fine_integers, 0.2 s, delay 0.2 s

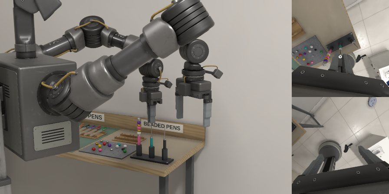R 427 -347 278, 0 0 -100, 0 -100 0, 110. L 567 50 167, 0 -1 -100, -25 -97 1, 13. Camera -478 -1349 640, 58 79 -21, 81 -59 -1
42741,-34657,27788,31415,-7,-13,11000,56700,5007,16675,31111,-3961,2,1276

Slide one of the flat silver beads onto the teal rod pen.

42764,-34645,27781,31414,-14,-15,11000,56726,4967,12440,31111,-3955,2,995
